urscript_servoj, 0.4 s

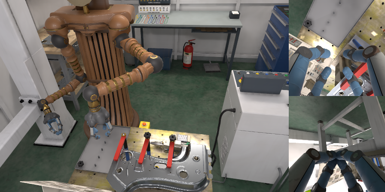R joints 12 -22 20 112 61 -79 -116, 467 -280 -6, 58 58 -58, -7 74 67, 6, tips 0 -14 178, 11 -2 179, 1 11 179, -10 -1 179. L joints 43 90 -90 93 90 -90 36, 735 222 337, 0 0 -100, -97 26 0, 49, tips 0 34 179, 35 0 179, 0 -34 178, -35 0 179. Torso joints 245. Base. Camera 1513 615 1233, -78 -12 -62, -12 99 -5
servoj([0.2146, -0.3841, 0.3475, 1.9470, 1.0709, -1.3724, -2.0247]) # right
rq_move(247) # right
set_thumb([0.000, -0.014, 0.178]) # right
set_index([0.011, -0.002, 0.179]) # right
set_middle([0.001, 0.011, 0.179]) # right
set_ring([-0.010, -0.001, 0.179]) # right
servoj([0.7444, 1.5759, -1.5766, 1.6239, 1.5751, -1.5638, 0.6211]) # left
rq_move(191) # left
set_thumb([0.000, 0.034, 0.179]) # left
set_index([0.035, 0.000, 0.179]) # left
set_middle([0.000, -0.034, 0.178]) # left
set_ring([-0.035, 0.000, 0.179]) # left
set_torso([0.245])
set_base([0.000, 0.000, 0.0000])

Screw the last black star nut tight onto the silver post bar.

servoj([0.2149, -0.3848, 0.3479, 1.9519, 1.0706, -1.3750, -2.0211]) # right
rq_move(255) # right
set_thumb([0.000, -0.012, 0.177]) # right
set_index([0.006, -0.003, 0.177]) # right
set_middle([0.001, 0.008, 0.177]) # right
set_ring([-0.006, 0.000, 0.177]) # right
servoj([0.6261, 1.5811, -1.5780, 1.5865, 1.5809, -1.5566, 1.3526]) # left
set_thumb([0.000, 0.034, 0.178]) # left
set_index([0.034, 0.000, 0.179]) # left
set_ring([-0.035, 0.000, 0.178]) # left
set_torso([0.243])
